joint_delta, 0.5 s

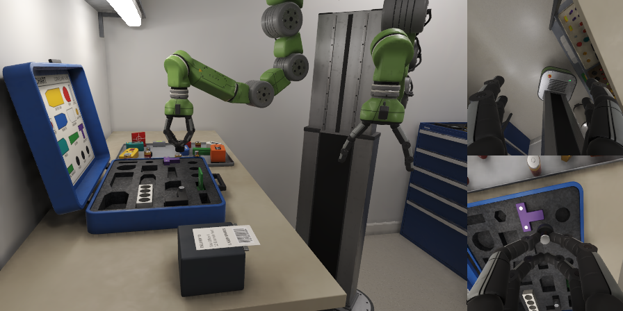R joints 28 -19 62 70 119 149 -38, 420 -379 983, 0 -2 -100, -63 78 -1, 11, tips 18 -13 146, 18 14 146, -18 4 144, -18 -8 144. L joints 6 -48 83 82 70 -159 164, 370 230 1026, 0 0 -100, 19 -98 0, 126, tips 18 74 147, 18 -74 147, -18 -74 147, -18 74 147. Torso joints 815. Base. Camera 1179 376 1225, -79 -55 -26, -58 82 3

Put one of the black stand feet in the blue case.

R394459451569536464548489t500512495i500484494m500490495r500510496 L500501499500500501499500 B500500500
